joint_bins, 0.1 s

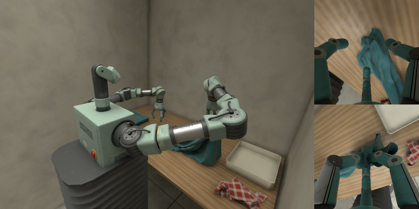R joints 118 53 -97 99 -122 102 -16, 570 -316 1150, 44 0 -90, -78 -50 -38, 3, tips 0 -11 144, 8 3 143, -8 4 143. L joints 89 27 -84 77 -132 117 10, 590 165 966, 1 1 -100, 100 -1 1, 79, tips 0 48 146, 41 -24 146, -41 -23 146. Torso joints 357. Base. Camera -254 -624 1531, 67 65 -36, 70 -71 2

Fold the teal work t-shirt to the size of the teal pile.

128 128 128 128 128 128 128 27 128 128 128 128 128 128 128 128 128 127 128 128 127 129 128 127 152 128 128 128 128 128 128 128 128 128 128 128 128 128
